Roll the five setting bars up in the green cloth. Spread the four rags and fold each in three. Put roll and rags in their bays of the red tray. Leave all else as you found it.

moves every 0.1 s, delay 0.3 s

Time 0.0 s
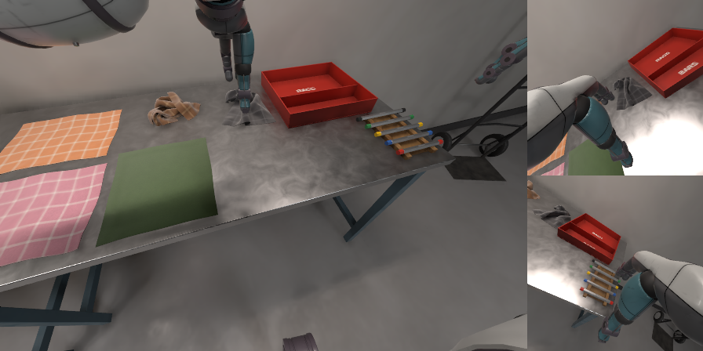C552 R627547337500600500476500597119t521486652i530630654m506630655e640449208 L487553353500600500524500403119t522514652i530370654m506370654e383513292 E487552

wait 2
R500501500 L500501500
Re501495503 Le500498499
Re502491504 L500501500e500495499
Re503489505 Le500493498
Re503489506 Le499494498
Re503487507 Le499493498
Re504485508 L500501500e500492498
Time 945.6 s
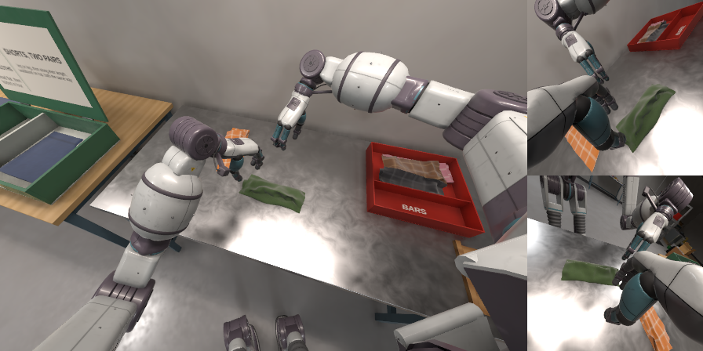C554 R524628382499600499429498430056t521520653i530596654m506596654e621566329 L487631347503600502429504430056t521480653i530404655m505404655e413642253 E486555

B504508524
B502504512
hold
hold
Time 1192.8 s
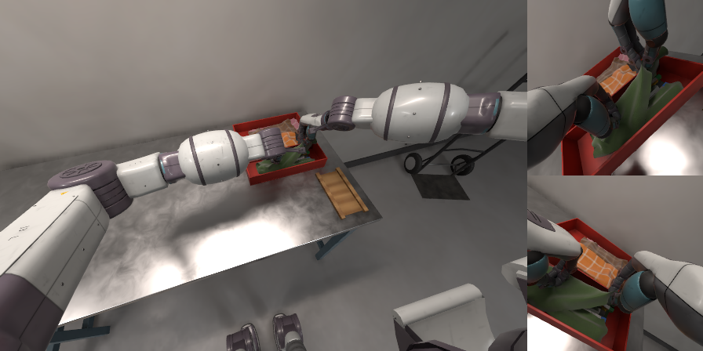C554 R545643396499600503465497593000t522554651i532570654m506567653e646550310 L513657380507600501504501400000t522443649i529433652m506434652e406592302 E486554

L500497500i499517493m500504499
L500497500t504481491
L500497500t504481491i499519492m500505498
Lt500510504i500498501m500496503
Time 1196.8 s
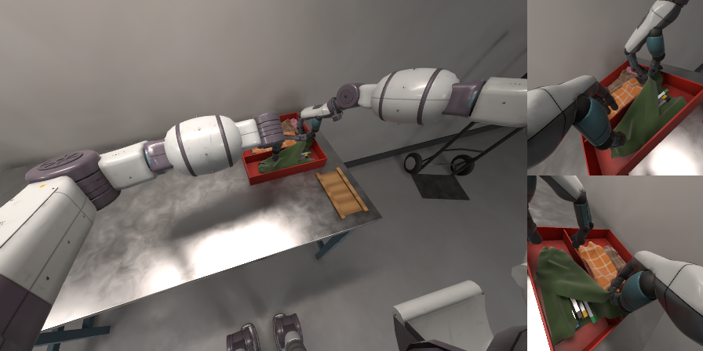C554 R547646410494600496420498560000t522554651i532570654m506567653e639549317 L511640380507600506504506400055t521480653i530405655m506404655e402586303 E486554

R500499500499500501500 L502500501501498500500t500502500i500498500m500498500
R501499501497500502500 L505500503502496500500t500505500i500495500m500495500
R502500502496500503500 L508500505502495501500t500509500i500492500m500492500e512501506
R502500502495500504500e497502503 L509500507502493501500t500511500i500490500m500490500e515500508
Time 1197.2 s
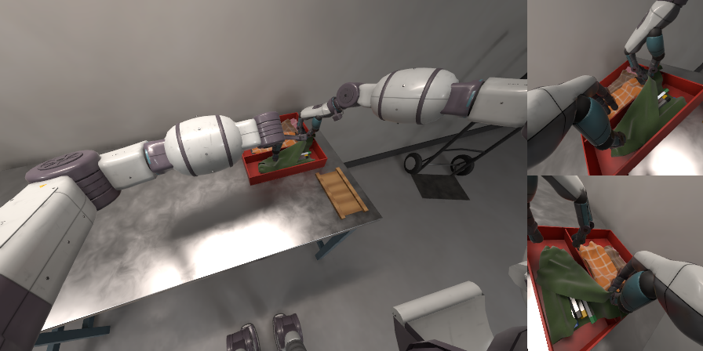C554 R547646410495600495419498559000t522554651i532570654m506567653e639550318 L511640381507600506504506400055t521480653i530404655m506404655e402586304 E486554

R502500502494500504500 L510500508502492501500t500512500i500489500m500489500
R502499502494500504500 L511501507503491501500t500511500i500489500m500488500
R502500502493500505500 L512501508503490501500t500511500i500489500m500488500
R502500502493500506500 L513501508503490501500m500492500
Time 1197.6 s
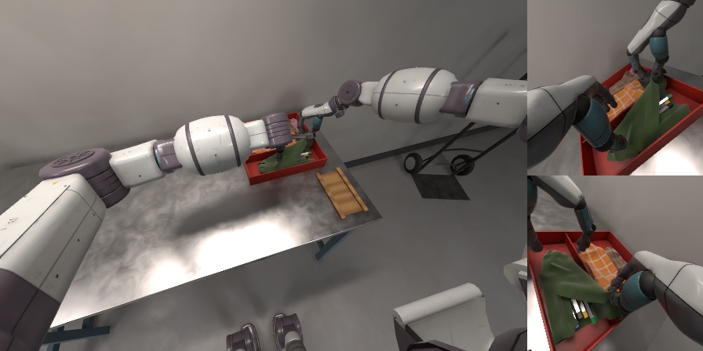C554 R548646410490599489420498559000t522554651i532570654m506567653e638551318 L514640383506599510512509401074t521489654i530395655m506395655e406586305 E486554

R503500503492500506500 L514500509503490502500
R503500503492500505500 L514501509504489502500
R502499503493500505500 L514501508504489502500e530502508
R502500502493500505500 L514502507503489501500e529501507
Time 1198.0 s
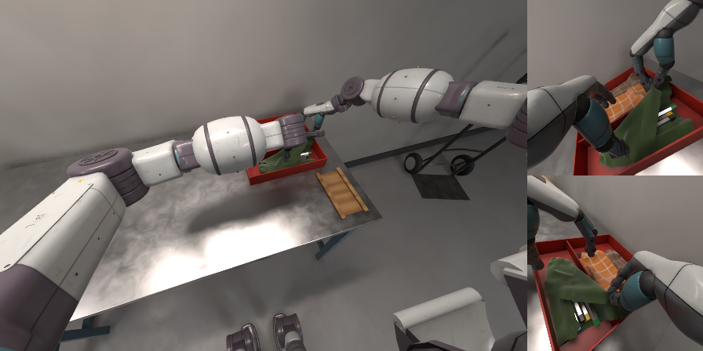C554 R548645411483596480420498559000t522554651i532570654m506567653e637554319 L519640386503599514526513404099t521501654i530383655m506382655e416589308 E486554

R501500502493500505500 L514501508503490501500
R501500502493500505500 L514502507503490501500
R501500502494500504500 L513503507503491502500
R502499502495501504500 L512503506503492502500
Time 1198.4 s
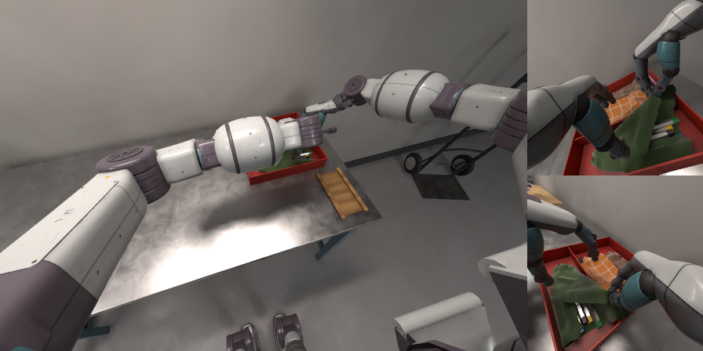C554 R549645411477593470420499559000t522554651i532570654m506567653e634557321 L524640390499598518539517409100t521502654i530382655m506382655e428590311 E486555

R501500501497500503500 L510502505503493501500
R501501500498500502500 L509502504502494501500
R500499500498500501500 L506503504501496501500
L505504503501498500500
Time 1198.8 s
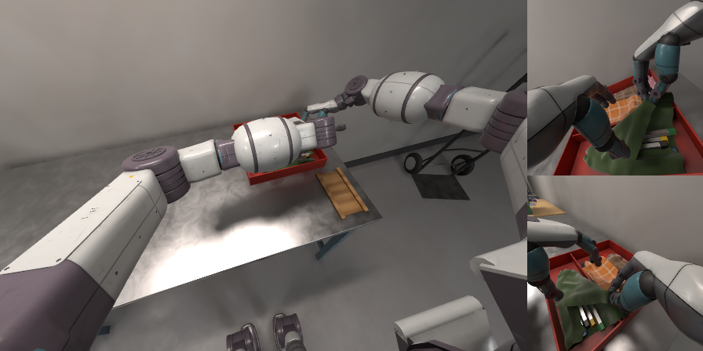C554 R549645411470588462420498560000t522554651i532570654m506567653e632560322 L530641393494597522551522417100t521502654i530382655m506382655e439591313 E486554

L503506502501499500500
L503507501
L503508501
L502510501e503501500
